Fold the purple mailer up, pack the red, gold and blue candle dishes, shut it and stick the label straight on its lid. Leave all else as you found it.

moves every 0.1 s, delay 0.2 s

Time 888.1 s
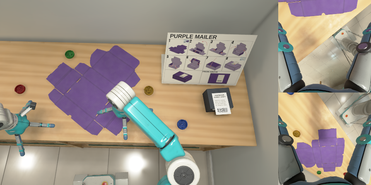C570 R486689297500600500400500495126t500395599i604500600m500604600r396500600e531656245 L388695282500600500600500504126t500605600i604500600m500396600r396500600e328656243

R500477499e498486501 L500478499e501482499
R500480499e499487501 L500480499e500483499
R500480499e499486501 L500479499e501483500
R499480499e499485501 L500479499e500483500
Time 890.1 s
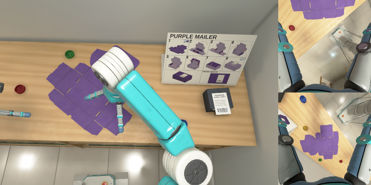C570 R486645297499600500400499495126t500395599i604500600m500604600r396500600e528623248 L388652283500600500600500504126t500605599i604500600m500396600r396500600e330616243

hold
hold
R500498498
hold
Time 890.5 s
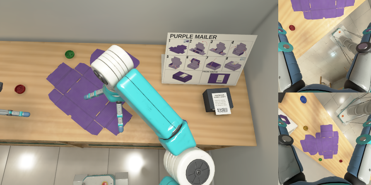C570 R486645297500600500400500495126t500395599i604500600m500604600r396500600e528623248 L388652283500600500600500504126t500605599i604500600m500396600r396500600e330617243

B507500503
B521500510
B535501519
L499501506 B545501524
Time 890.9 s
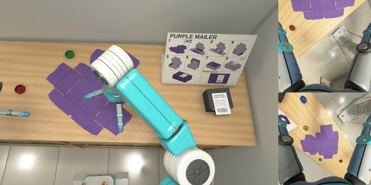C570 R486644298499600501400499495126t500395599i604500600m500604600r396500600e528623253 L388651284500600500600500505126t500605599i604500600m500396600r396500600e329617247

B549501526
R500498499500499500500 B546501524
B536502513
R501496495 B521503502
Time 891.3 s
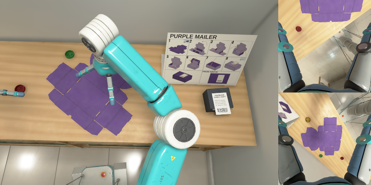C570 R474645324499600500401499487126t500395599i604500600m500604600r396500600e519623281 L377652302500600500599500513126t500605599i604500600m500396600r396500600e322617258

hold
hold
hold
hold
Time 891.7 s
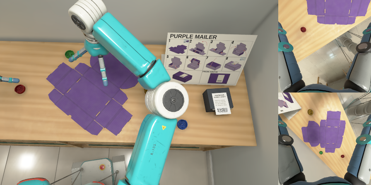C570 R471645332500600500401500485126t500395599i604500600m500604600r396500600e519622286 L375652308500600500599500514126t500605599i604500600m500396600r396500600e321616263

hold
hold
hold
hold
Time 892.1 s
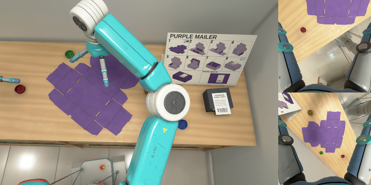C570 R471645332500600500401500485126t500395599i604500600m500604600r396500600e518623286 L375652308500600500599500514126t500605599i604500600m500396600r396500600e321617263

hold
hold
R497527516508505493500e498496500 L516516497497500492500t500499501i500500499m500500499r500500499 B500500500
R494557531516510487500e494504503 L532534494494501483500t500498503i498500502m500502502r502500502
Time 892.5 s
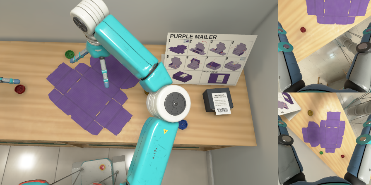C570 R471645332500600500401500485126t500395599i604500600m500604600r396500600e518623286 L375652308500600500599500514126t500605599i604500600m500396600r396500600e321617263

R488570537521513488500e488519508 L540542490491500478500t500497504i495500506m500505506r505500506
R480573536523516493500 L546541485490499475500t500499501i501500500m500499500r499500500
R474571531523521502500 L551537478488496471500t500498502
R469569524522527510500 L554530473486494468500t500495506i494500506m500506506r506500506
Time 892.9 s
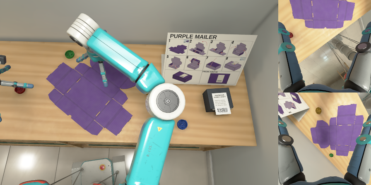C570 R468669345517596522401516503126t500395599i604500600m500604600r396500600e513629289 L390666304526596490596476515126t500602602i600500605m500400605r400500605e321632266

R471569516515536517500 L556520472483491466500t500499501i502500498m500498498r498500497
R476569508507541522500 L554511473481489466500t500496502i501500498m500499498r498500498
R484561499500537519500 L541502480482488472500i502500498m500498498r497500497
R491550490495531515500 L528496487485489478500t500496502i498500501m500502501
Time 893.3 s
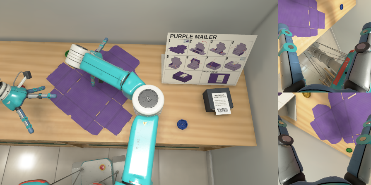C570 R455700356516591538414495550126t500395599i604500600m500604600r396500600e503649291 L415677293569568475572440535126t500599605i598500607m500402607r403500608e321657264

R493544487493527513500e488525496 L522493490487490481500i497500503m500503503
R494547484491527512500 L523492490486490480500t500497503i496500503m500504503r504500503
R490559472485533513500 L524486495478484473500t500498502i496500503m500504503r499500499
R487566461480536513500 L522481500472479468500t500491506i487500510m500513510r507500507
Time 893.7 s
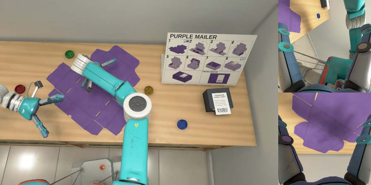C570 R451724352510597524449485584126t500395599i604500600m500604600r396500600e496662289 L428675288590535476542432560126t500595607i597500607m500403607r401500606e322673259

R491543471486523508500 L512483505473480472500t500498501i497500501m500503501r499500498
R497513489496508503500 L503487509477484479500t500499501i498500500m500502500r505500502
R500500498 L499489511480485483500t500494504i494500503m500506503r501500501
L497491511480486483500t500499501i500500499m500500499r500500499
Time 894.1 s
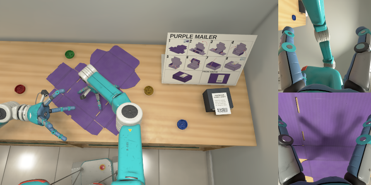C570 R447746340500600500488500599126t500395599i604500600m500604600r396500600e491674285 L435667289599490498497453588126t500590611i589500613m500411613r406500610e326692248

L493496513480486483500t500499501i497500502m500503502r503500502
L489500515479485485500i502500499m500498499r501500500
L487501516478485485500i501500500m500499500
L486503516478486485500t500499501r503500501
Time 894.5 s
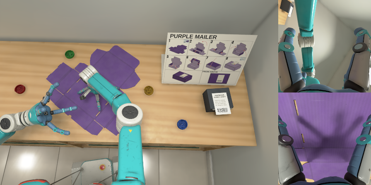C570 R447746339500600500488500599126t500395599i604500600m500604600r396500600e491674285 L432665297590468530466492594126t500589613i587500613m500413613r409500612e328701239

L484509515477486485500t500498502i495500503m500505503r502500502
L481515514476486486500t500493504i488500506m500512506r508500505
L479518514476486487500t500498501i497500502m500503502r502500501
L479519513476486487500i502500499m500498499
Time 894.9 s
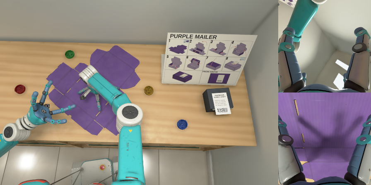C570 R447746340500600500488500599126t500395599i604500600m500604600r396500600e491674285 L424669305573466560450533580126t500586615i584500616m500416616r411500613e329707232

L480523509476486488500r501500500
L480528505475487488500t500502499i501500499m500499499r499500500
L480531503475488488500t500497502i493500504m500507504r507500504
L479534501474487488500t500498502i497500502m500503502r502500502
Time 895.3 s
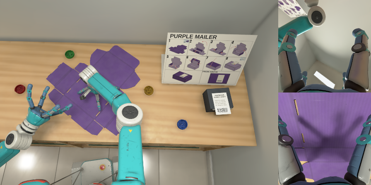C570 R447746340500600500488500599126t500395599i604500600m500604600r396500600e491674285 L414680310553481583446568550126t500586615i585500615m500415615r414500614e330711225

L475548493465484486500t500495503i493500504m500507504r508500504e507511476
L472563483456482482500t500485507i478500508m500522508r523500509e510512470
L477569469453482482500t500499501i500500501m500500501r501500501e513513467
L483567458454484483500t500486506i483500506m500517506r518500507e514512467
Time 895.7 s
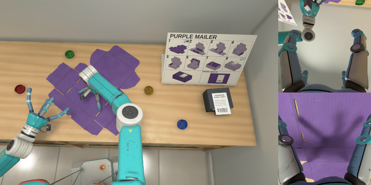C570 R447746340500600500488500599126t500395599i604500600m500604600r396500600e491674285 L403703308533520592459591495126t500579619i576500620m500424620r423500619e333716215

L491558451457487484500t500503499i508500497m500492497r493500498e515510468
L496550446459489486500t500500501i504500499m500496499r497500500e515508470
L502540444462492487500e514506473
L505530445465494488500t500498501i501500500m500499500r500500501e513504476
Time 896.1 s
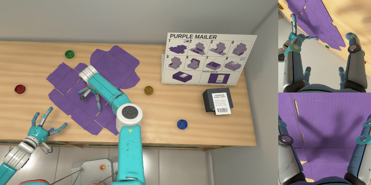C570 R447746339500600500488500599126t500395599i604500600m500604600r396500600e491674285 L398731287527568568488572432126t500576621i573500622m500427622r426500622e339720200

L507521449469495489500r502500501e512502478
L507513455475497490500t500498501i498500501m500502501e510501481
L505506473485498494500
hold
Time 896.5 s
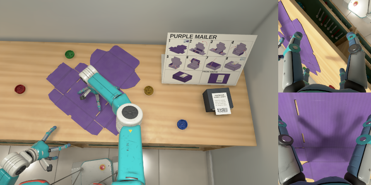C570 R447746340500600500488500599126t500395599i604500600m500604600r396500600e491674285 L401741266535586536502538408126t500574622i575500622m500425622r425500622e344721190

L500499499
hold
hold
L500499500
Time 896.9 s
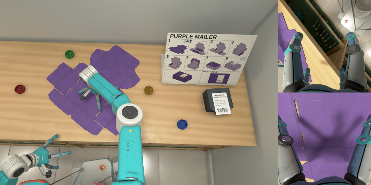C570 R447746340500600500488500599126t500395599i604500600m500604600r396500600e491674285 L401742262538588529504530405126t500574622i574500622m500426622r426500623e345721189

R500498499
R500497499
hold
hold
hold
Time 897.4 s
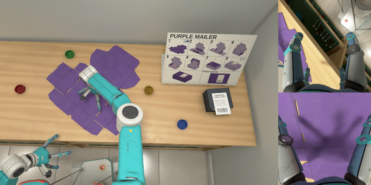C570 R447746339500600500487500599126t500395599i604500600m500604600r396500600e491673285 L401742262538588529504530405126t500574622i574500622m500426622r426500623e345721189

R499517499
R498533498
R498530498
R500518499
R500511500
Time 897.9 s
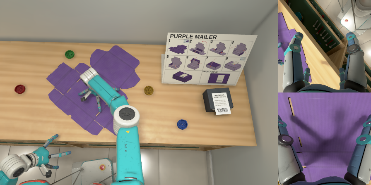C570 R446755339500600500488500599126t500395599i604500600m500604600r396500600e484678283 L401742262538588529504530405126t500574623i574500622m500426622r426500623e345722189

R501508500
R501506499
R501506499i501500498m500502498r499500498
hold
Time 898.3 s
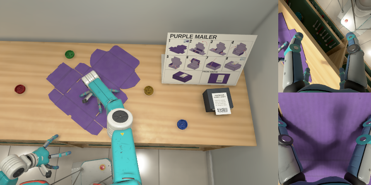C570 R446759339499600500487500599126t500395599i604500600m500604600r396500600e482678282 L401742261538588530504530405126t500574622i574500622m500426622r426500623e345721189

Rm500502497
Rr499500498 B499500500
Rm500502497 B491500500
B476500500
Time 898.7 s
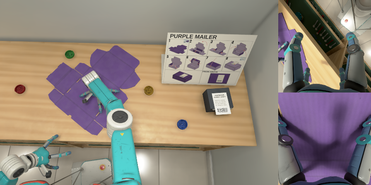C570 R446759339500600500487500599126t500395599i605500599m500605600r395500599e482678282 L401742261538588530504530405126t500574623i574500622m500426622r426500623e345721189

B462500500
Ri501500499 B455500502
B456500502
B464500502
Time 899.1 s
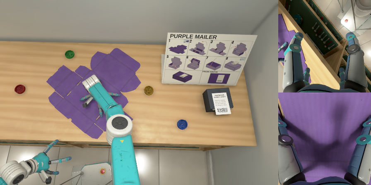C570 R448759327500600500488500599126t500395599i605500599m500605599r395500599e483678267 L403742249538588529504530405126t500574623i574500622m500426622r426500623e347722174

B478500502
R501506499
hold
Ri502500497
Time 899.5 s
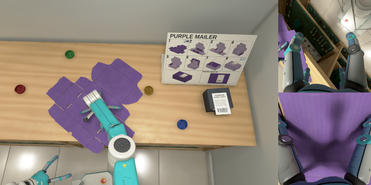C570 R450759314499600500488500599126t500395599i604500600m500605599r395500599e484678257 L405742236538588530504531405126t500574623i574500622m500426622r426500623e348721164

hold
Ri502500497
hold
hold
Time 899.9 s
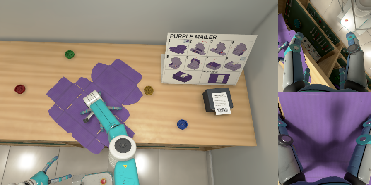C570 R450759314499600500488500599126t500395599i605500599m500605599r395500599e484678257 L405742237538588530504530405126t500574623i574500622m500426622r426500623e348721164

hold
R500506500500500500500
R499512500
R497513497t500501501
